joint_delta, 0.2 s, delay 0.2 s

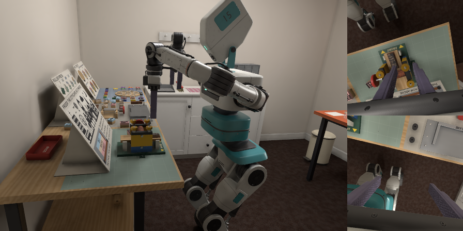R joints 138 57 -90 125 -44 106 -105, 261 -216 1082, 0 0 -100, 0 -100 0, 128. L joints 111 31 -87 88 108 -104 -133, 468 142 1028, 0 0 -100, 23 97 0, 42. Torso joints 283. Base. Camera 676 1054 1327, -30 -90 -31, -95 29 5

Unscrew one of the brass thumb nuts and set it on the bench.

R499500500500499500499500 L484479509463478497270500
